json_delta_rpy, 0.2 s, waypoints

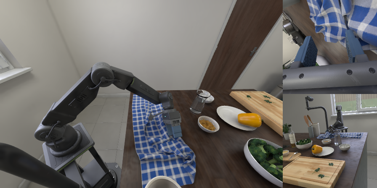R 382 -380 61, -44 -63 -64, 37 53 -77, 56. Camera 83 -440 492, 59 55 -59, 69 -73 0

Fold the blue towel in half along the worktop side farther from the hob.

{"arm": {"position": {"x": -2.0, "y": -4.4, "z": -2.3}, "rotation": {"roll": 7.5, "pitch": -5.0, "yaw": -0.3}, "grip": 0.55}}
